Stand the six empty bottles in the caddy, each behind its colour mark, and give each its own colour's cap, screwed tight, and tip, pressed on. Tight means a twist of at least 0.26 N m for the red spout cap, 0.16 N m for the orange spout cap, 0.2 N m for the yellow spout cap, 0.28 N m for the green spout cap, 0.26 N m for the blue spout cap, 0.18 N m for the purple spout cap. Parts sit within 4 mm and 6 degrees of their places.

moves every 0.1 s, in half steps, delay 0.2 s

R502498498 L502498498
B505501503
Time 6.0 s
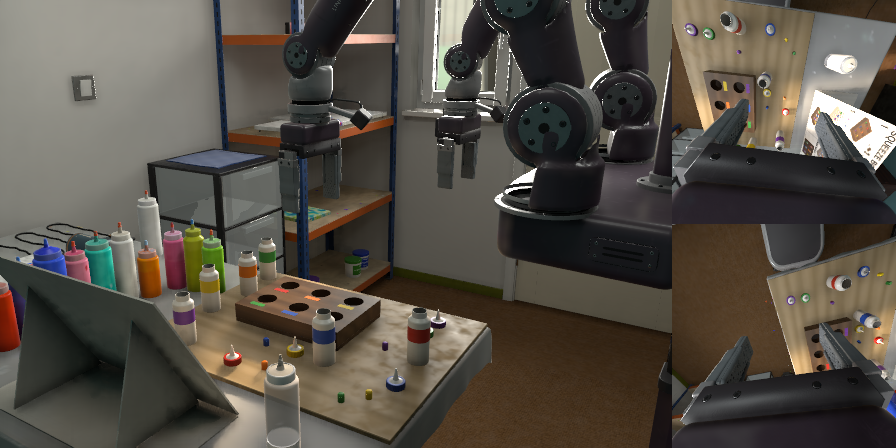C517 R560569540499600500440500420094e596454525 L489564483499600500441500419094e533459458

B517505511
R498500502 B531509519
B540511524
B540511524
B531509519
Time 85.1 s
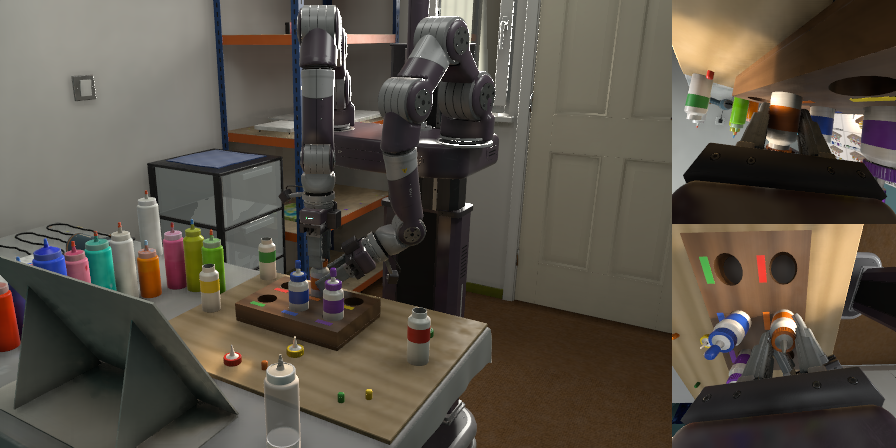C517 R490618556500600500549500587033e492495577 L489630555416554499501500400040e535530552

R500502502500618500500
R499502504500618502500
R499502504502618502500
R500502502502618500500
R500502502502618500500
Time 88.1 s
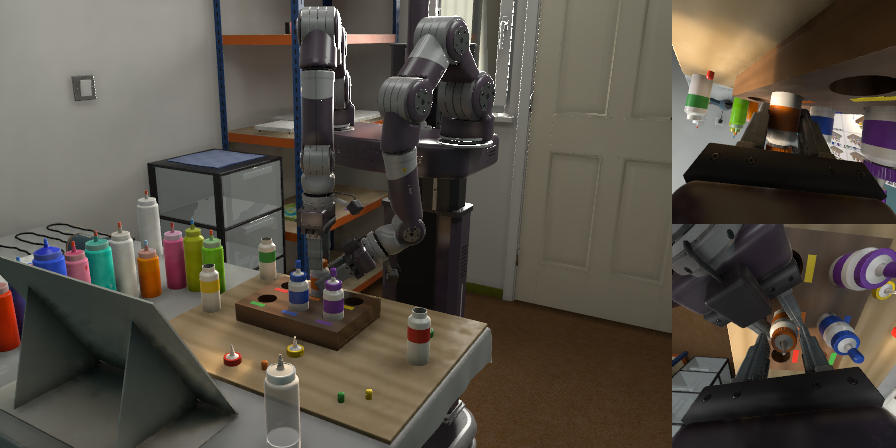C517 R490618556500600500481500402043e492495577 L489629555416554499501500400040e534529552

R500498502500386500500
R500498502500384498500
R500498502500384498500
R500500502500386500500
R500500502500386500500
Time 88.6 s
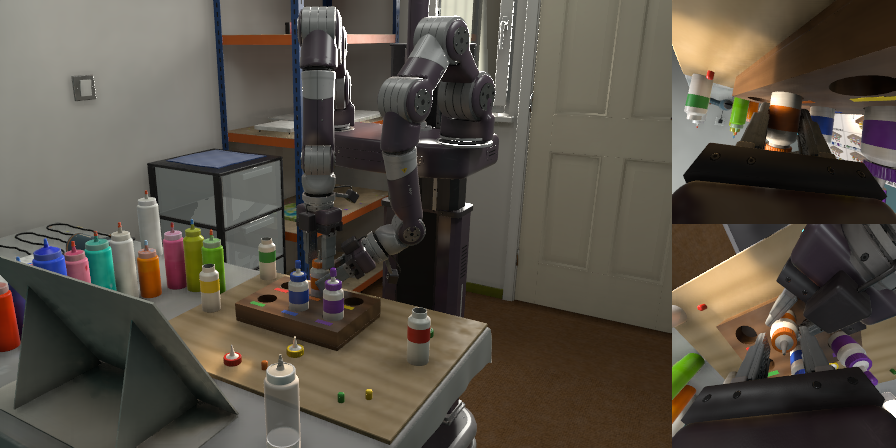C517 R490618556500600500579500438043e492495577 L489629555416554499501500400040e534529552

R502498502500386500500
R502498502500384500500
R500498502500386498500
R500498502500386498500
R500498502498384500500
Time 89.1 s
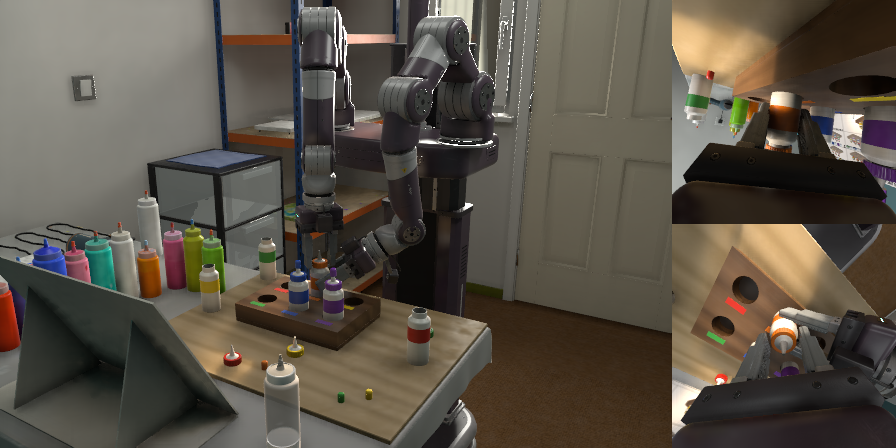C517 R490618556500600500591500541043e492495577 L489629555416554499501500400040e534529552

R500498502498388500479
R500498502500426500500
R500500502500470500500
hold
R502500502500504500500
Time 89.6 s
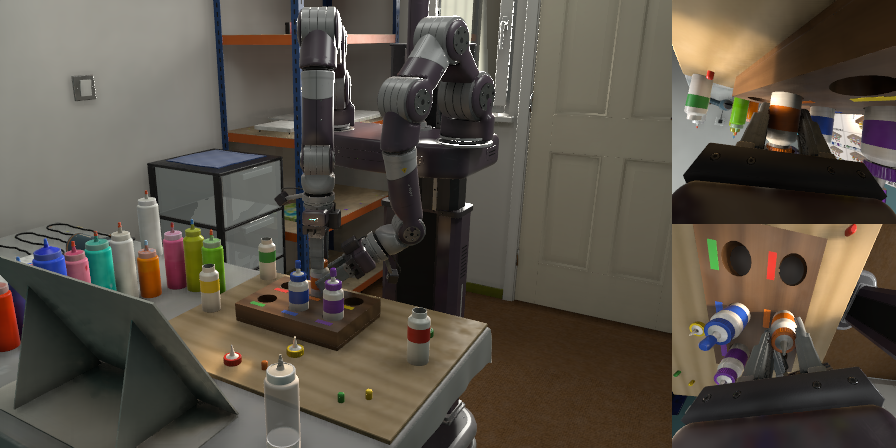C517 R490618556500600500518500598033e492495578 L489629555416554499501500400040e534529552

R502500502500540500500
R500500502500586500500
R500500502500610500500
R500500502500614502500
R500500502500614502500
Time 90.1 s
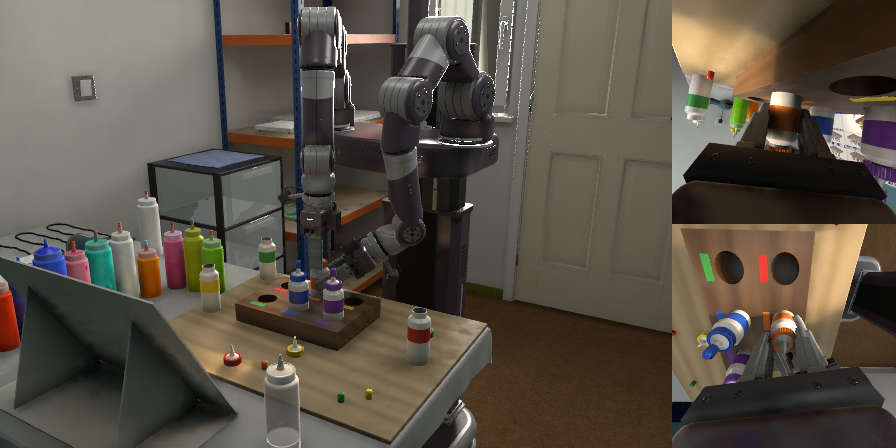C517 R490618556500600500545500589032e492495578 L489630555416554499501500400040e534529552

R500500502500614500500
R500500502500616500500
R500500502500616502500
R500500502502614502500
R500500502502614500500
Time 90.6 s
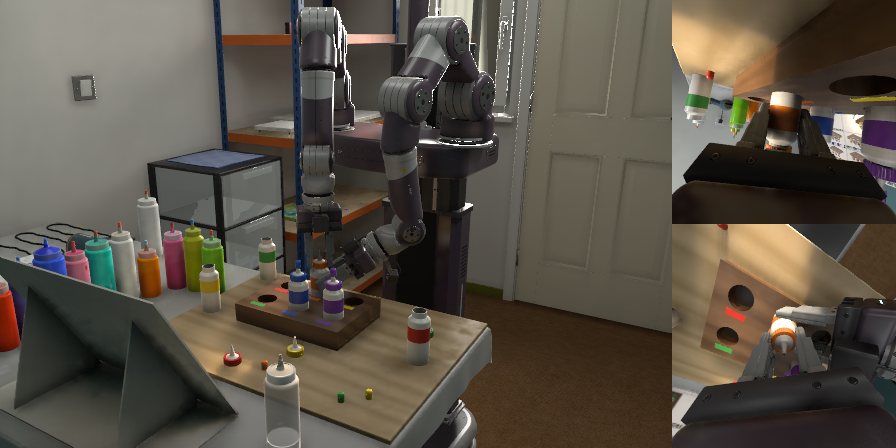C517 R490618556501600500600499501032e492495578 L489630555416554499501500400040e535529552

R500500502500616502500
R500502502500616502500
R500502502500614500500
R500502502502614500500
R500502502502614500500
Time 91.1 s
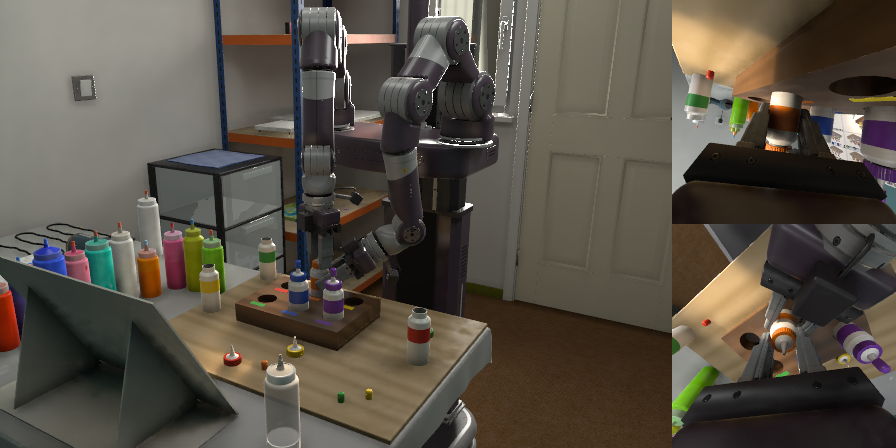C517 R490619556500600499547499412032e492496578 L489630555416554499501500400040e535530552

R499502504502614500500
R499502504502616500500
R499502504502616500500
R499502504502616500500
R501502504502612500500
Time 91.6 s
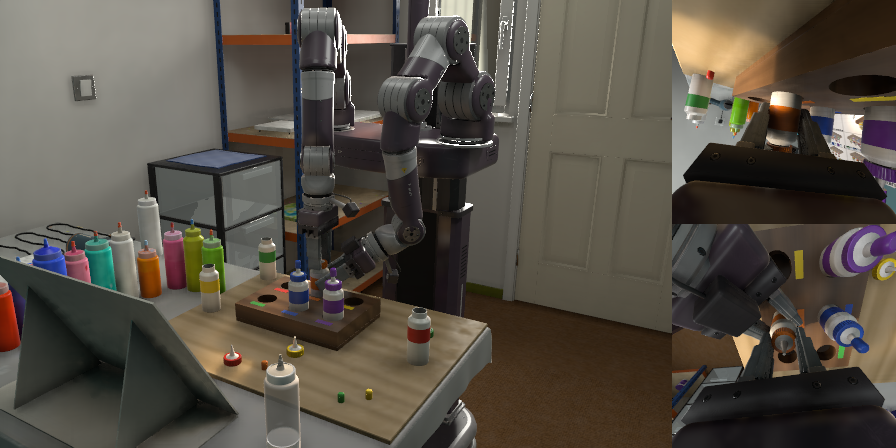C517 R490619555500600500444500417032e492496578 L489630555416555499501500400040e534529552

R500502502500580502500
R500502502500536502500
hold
hold
R500500502500504500514 L502498502500494500520
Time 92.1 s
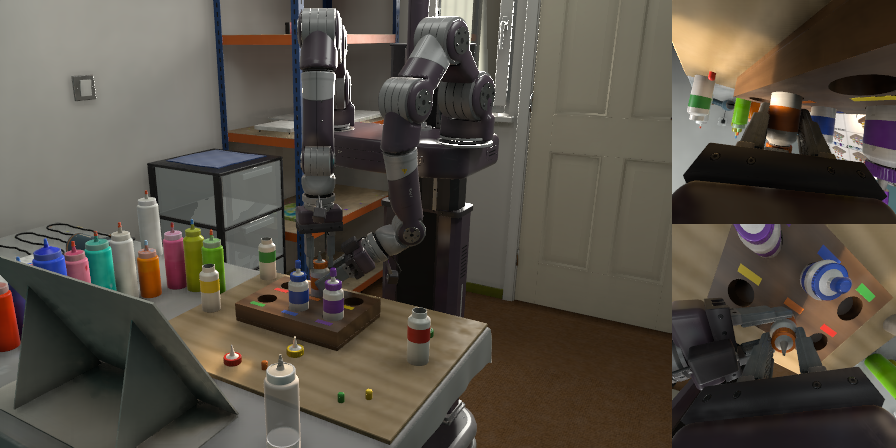C517 R490619556500600500402500479033e492496578 L489630556416554501499500400040e535530552

R500500502500504500513
R500500502 L500498500
hold
hold
hold
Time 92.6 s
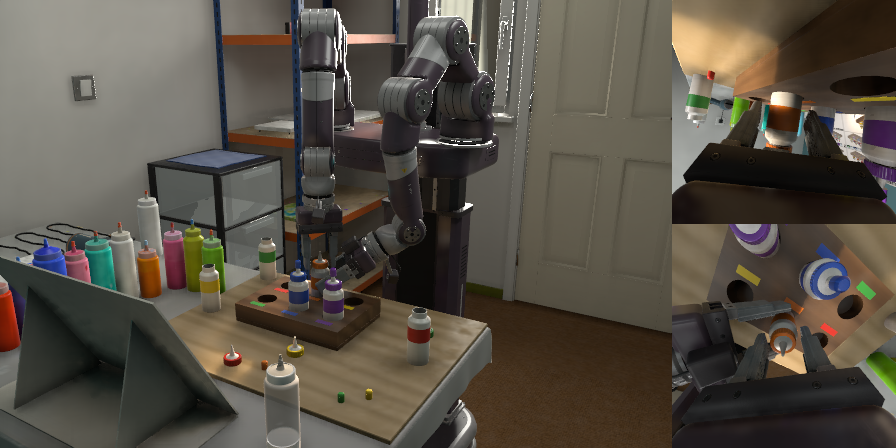C517 R490619556500600501402500480046e492496577 L489629556416554499501500400060e535530552

R498470502498478500500 L526478501500496500500
R487444502498456500505 L551450500500492498500
R456442503500448500500 L549418500502486490500
R421456507500444500500 L530394494502478482503
R396478508500444500500 L499396473503472476500
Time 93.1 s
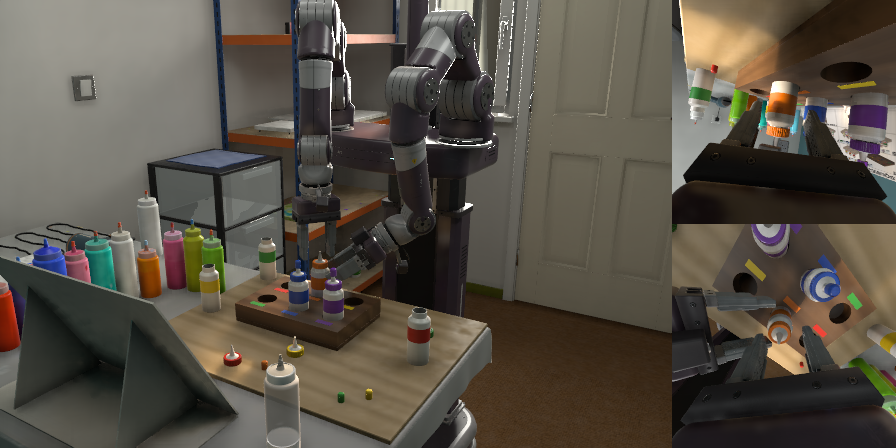C517 R488612556500600499408500461051e491491580 L496622555417556495506500400060e538524551

R384496507500446500504 L472414445505468476490
R383504505502446500500 L454456415507464477500
R385506505502444502504 L444494395507462477483
R385506505500442502500 L439514386509462475500
R385506505500440502503 L439516386511462476481
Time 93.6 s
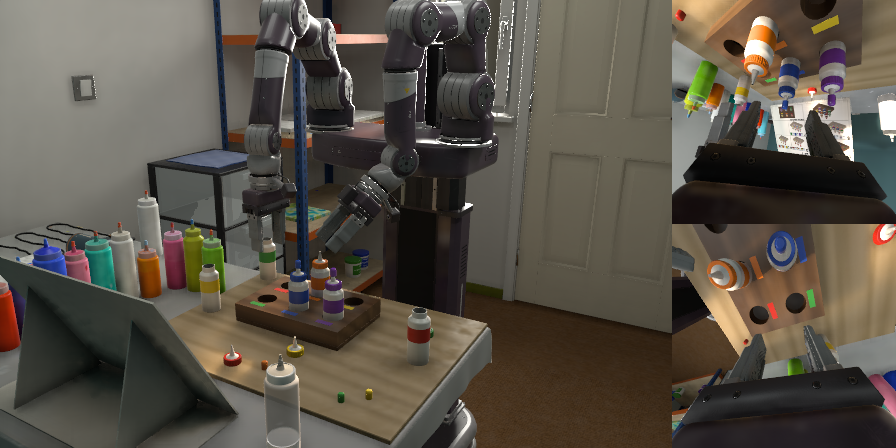C517 R459608557501600500440501420059e473489585 L491602541435572476534500406063e538493561

R388510508500440502500 L441516390513464478500
R398516508500440502500 L440516392513466478494
R432528505500442502500 L440524392513474478500
R469538502500448502500 L442534401514484480500
R492526500500468502500 L458550416516492483500
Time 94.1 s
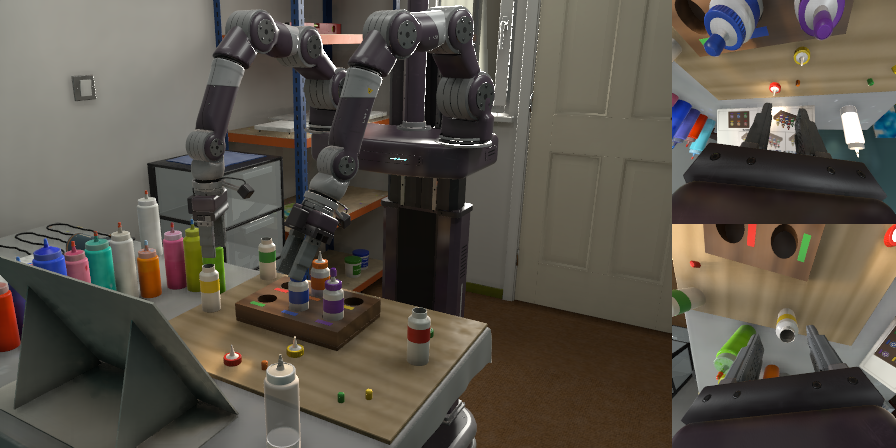C517 R430612559501600500492500400062e455496589 L474608510461587469562500422034e527498554

R500508502 L472566437516496483500
L485578464513498484500
R504498503500500500500 L495582483513498484503
L501574496513498486500
L504560501511498488495
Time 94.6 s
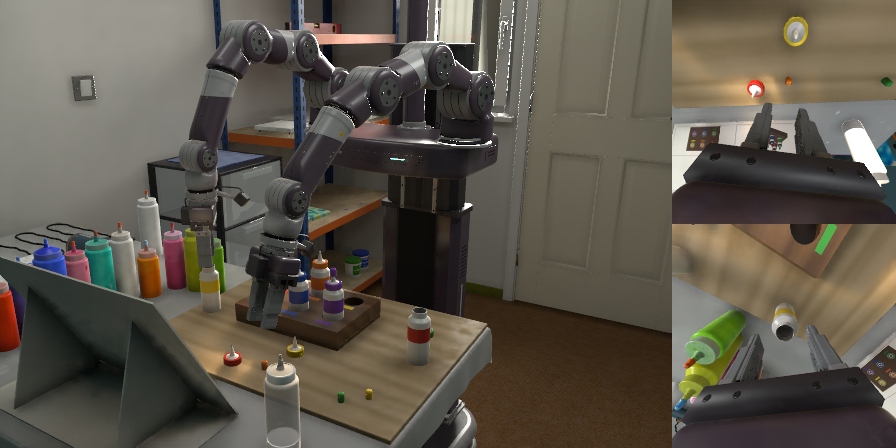C517 R427616559500600500511500401062e451501589 L464625493479596481567500426035e518524541

L504536501
hold
hold
hold
L504498503
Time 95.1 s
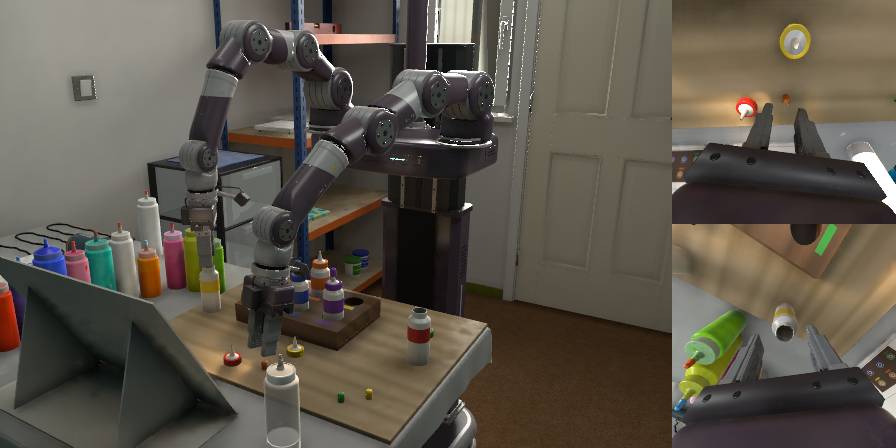C517 R427616559500600500512500401062e452501589 L464636493486598487568500426032e516542540

hold
hold
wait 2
L504496503
R504498501 L505496503
hold
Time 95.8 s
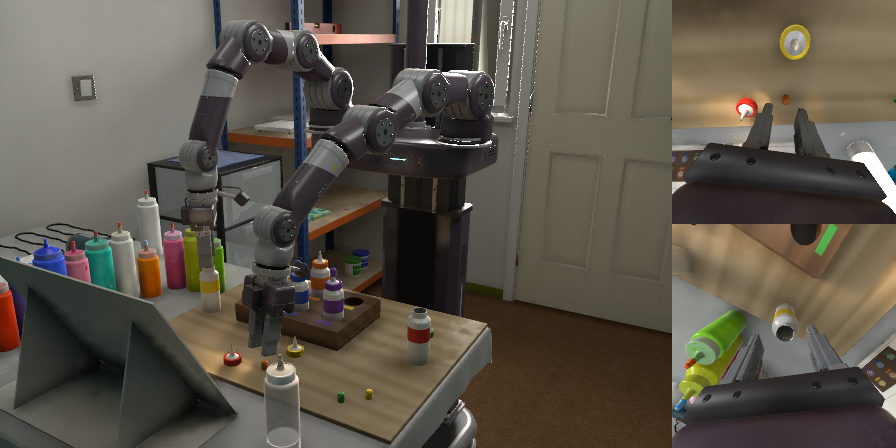C517 R427616559500600500512500401062e451501589 L465636493486598487568500426032e516542540

hold
hold
R502524498 L504516501500500500503
R504552499500500500492 L504534501500500500492
R504560501 L504538501
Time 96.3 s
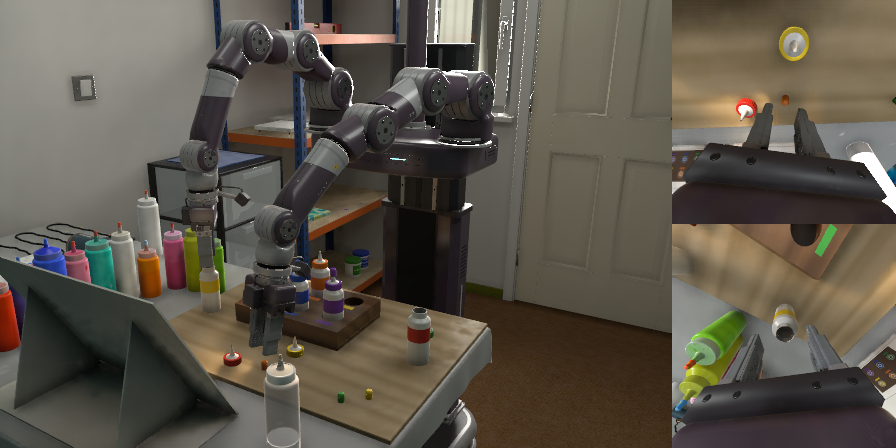C517 R428617559500600500512500401062e452501589 L465636493486598487568500426033e516541540

R502552500500498500492 L502532500500500500495
R502532502 L502518500
R504510503 L502506502
hold
R502498500
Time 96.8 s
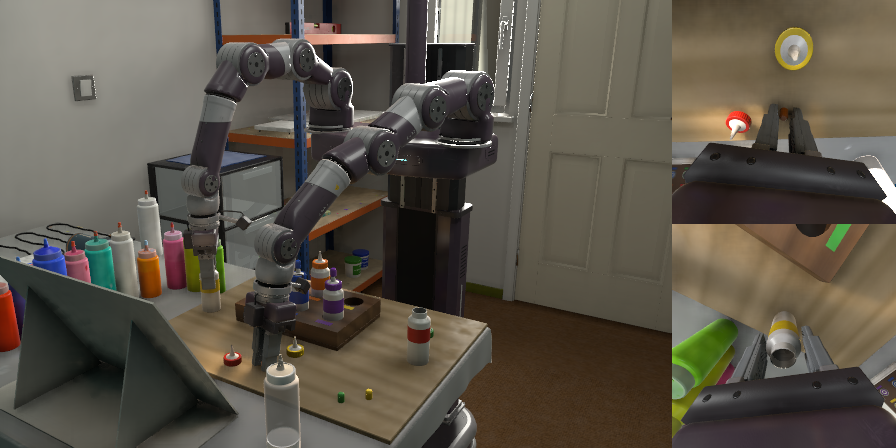C517 R428630558501600500512500401049e450512586 L465645493486598488568500426019e517552540

hold
R502498500500500502480 L504498501500500502481
hold
L504496503500500500500
R502498502
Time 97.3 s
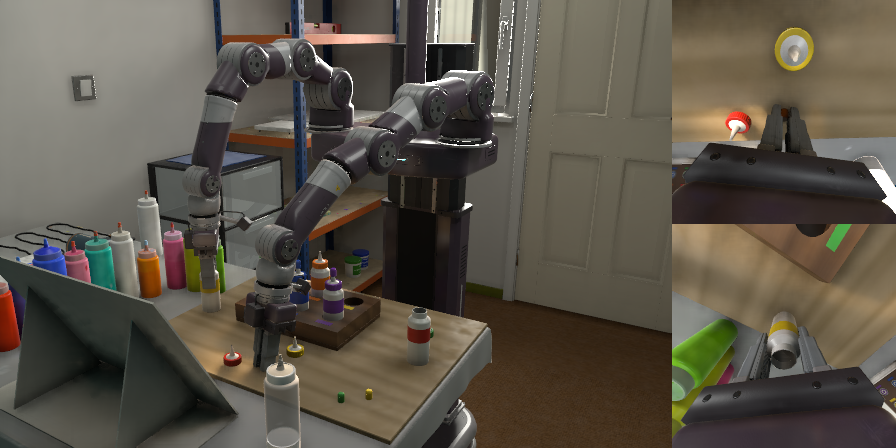C517 R428630558500600500512500401040e450513586 L465645493486598487567500426011e517552540

hold
hold
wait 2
L504466503
L504430503
L504400509
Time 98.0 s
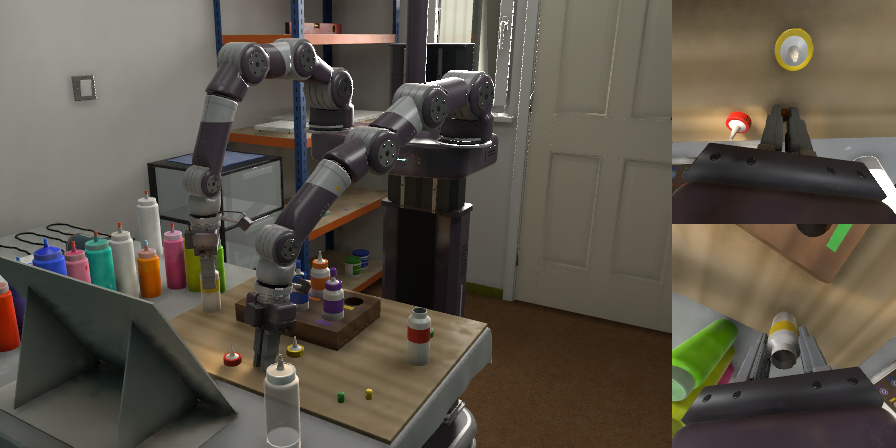C517 R428630559500600500512500401040e450512586 L465644493486598488567500426011e517552540

L510384522500502498500
L519384547500506498500
L529398571502508498500
L539422591502510498500
L544442607502512498500
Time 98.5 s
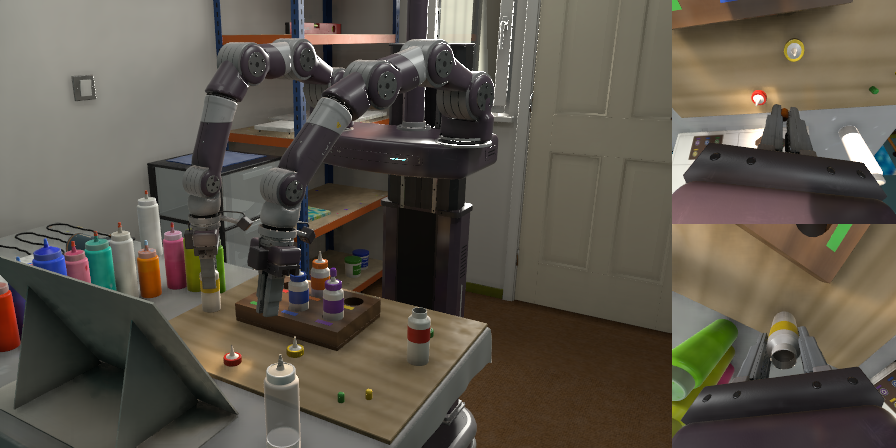C517 R428630559500600500512500401040e450512586 L468617500485598486565500424011e517521542

L546458615503514496500
L548466618503516496500
L548470618502518498500
L546470617502520498500
L548472618502522498500
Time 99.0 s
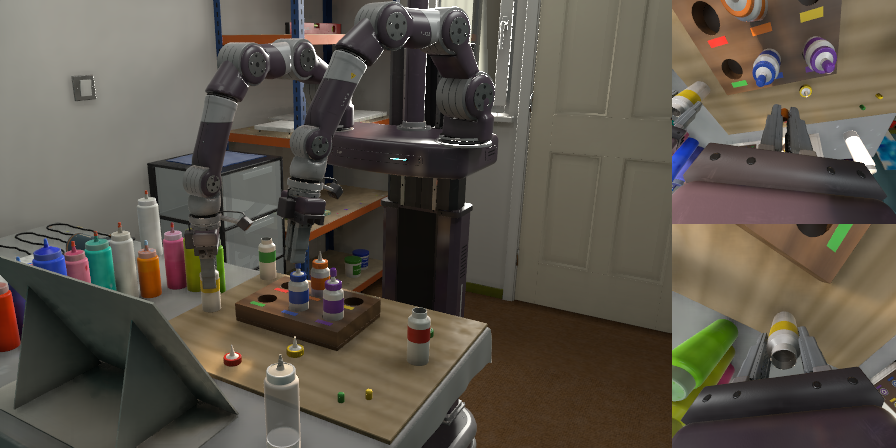C517 R428630559500600500512500401040e450513586 L479604529484598489556500417011e523494557

L545478611502522498500
L533504578502516498500
L518530542502510498500
L509526518
L503508507
